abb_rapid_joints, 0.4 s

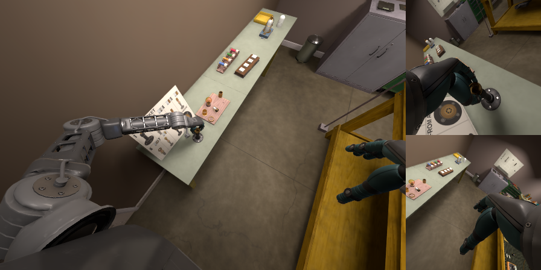R joints 104 60 -69 131 82 -98 69, 421 -184 1466, 0 0 -100, 100 0 0, 96, tips 15 -12 123, 21 106 124, 4 106 125, -13 107 122. L joints 26 56 -57 96 39 -37 27, 515 289 979, -1 1 -100, -94 33 1, 32, tips 15 -21 124, 23 -68 126, 6 -69 125, -10 -43 56. Torso joints 606. Base. Camera 210 35 1748, 35 24 -91, 57 -82 0
T_ROB_R: MoveAbsJ [103.9,59.9,-69.5,131.5,81.7,-97.7,69.0], vmax, fine, tool0;
T_ROB_R: g_MoveTo 96.0;
T_ROB_R: Set_thumb [14.9,-12.0,123.1];
T_ROB_R: Set_index [21.1,105.6,124.2];
T_ROB_R: Set_middle [3.9,106.3,125.3];
T_ROB_R: Set_ring [-12.6,106.7,121.6];
T_ROB_L: MoveAbsJ [26.2,56.5,-56.7,96.4,38.6,-37.0,26.8], vmax, fine, tool0;
T_ROB_L: g_MoveTo 32.4;
T_ROB_L: Set_thumb [15.2,-21.4,124.4];
T_ROB_L: Set_index [23.4,-68.5,125.7];
T_ROB_L: Set_middle [6.4,-69.1,125.1];
T_ROB_L: Set_ring [-10.1,-43.2,55.8];
Set_torso [605.9];
Set_base [0.0,0.0,0.0];

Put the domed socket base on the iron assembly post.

T_ROB_R: MoveAbsJ [104.0,59.9,-69.5,131.4,81.7,-97.7,68.9], vmax, fine, tool0;
T_ROB_L: MoveAbsJ [36.0,58.4,-66.8,90.8,69.0,-29.7,-10.4], vmax, fine, tool0;
T_ROB_L: g_MoveTo 17.8;
T_ROB_L: Set_thumb [17.8,-44.4,118.3];
T_ROB_L: Set_index [22.4,-58.3,121.6];
T_ROB_L: Set_middle [6.4,-60.9,122.1];
T_ROB_L: Set_ring [-10.1,-43.3,55.8];
Set_base [0.2,0.1,0.0];
